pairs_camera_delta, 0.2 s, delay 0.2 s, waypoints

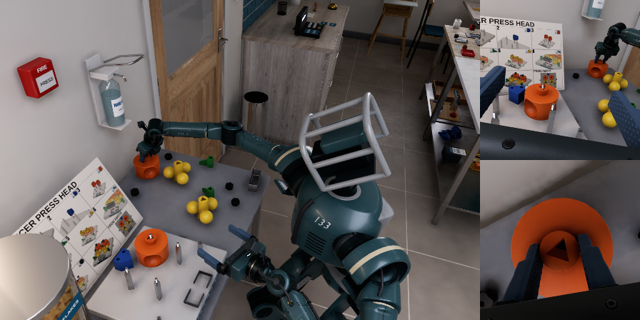R -410 -14 1585, -38 54 75, 55 -53 65, 38. L -60 217 975, -76 -37 53, 64 -39 66, 110. Base. Camera 1078, 4 -78 -62

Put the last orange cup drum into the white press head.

R: position x=+1 y=-45 z=-37 rotation rx=-0.2 ry=-0.2 rz=+0.1 grip=-37 | L: position x=+1 y=+0 z=-1 | base forward=+0 left=+0 turn_left=+0.0
